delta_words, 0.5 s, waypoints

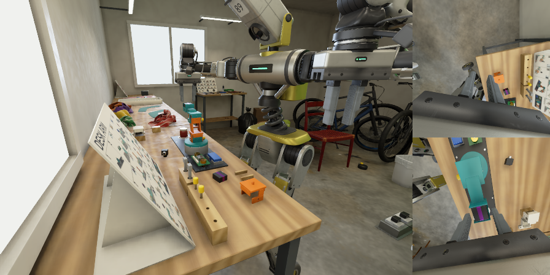R -89 113 922, -3 100 6, -93 -1 -38, 47. L 260 85 365, 0 100 1, -100 0 5, 26. Base. Camera 352, 0 32 95, 100 1 0

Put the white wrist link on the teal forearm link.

R left 106 up 11 away 27 tipaway 0 open 28 L right 0 tipaway 0 B500500500
